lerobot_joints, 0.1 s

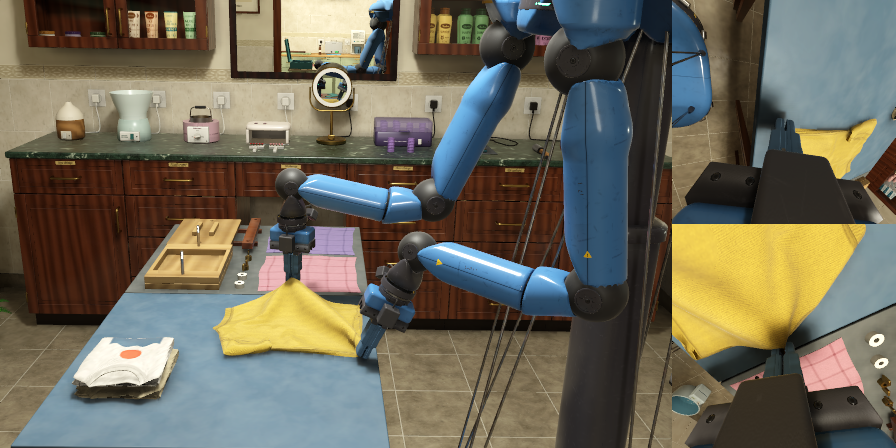R joints 1 16 86 0 -103 -73, 531 -225 58, -1 0 -100, 95 -32 -1, 6. L joints -36 -16 112 -15 -76 127, 382 66 26, 42 0 -91, 91 0 42, 2. Torso joints 725. Base. Camera 473 1234 644, -3 -95 -30, -100 2 2
{"right_j1.pos": 1.1, "right_j2.pos": 16.0, "right_j3.pos": 86.1, "right_j4.pos": -0.1, "right_j5.pos": -102.7, "right_j6.pos": -72.6, "right_grip.pos": 6, "left_j1.pos": -35.8, "left_j2.pos": -15.9, "left_j3.pos": 112.2, "left_j4.pos": -14.8, "left_j5.pos": -75.9, "left_j6.pos": 126.6, "left_grip.pos": 2, "t1.pos": 725.4, "forward.pos": 0.0, "left.pos": 0.0, "turn_left.pos": 0.0}

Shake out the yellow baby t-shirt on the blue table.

{"right_j1.pos": 1.2, "right_j2.pos": 15.6, "right_j3.pos": 86.9, "right_j4.pos": -0.2, "right_j5.pos": -103.1, "right_j6.pos": -71.4, "right_grip.pos": 8, "left_j1.pos": -35.7, "left_j2.pos": -15.9, "left_j3.pos": 112.2, "left_j4.pos": -14.8, "left_j5.pos": -76.0, "left_j6.pos": 126.5, "left_grip.pos": 0, "t1.pos": 725.4, "forward.pos": 0.0, "left.pos": 0.0, "turn_left.pos": 0.0}
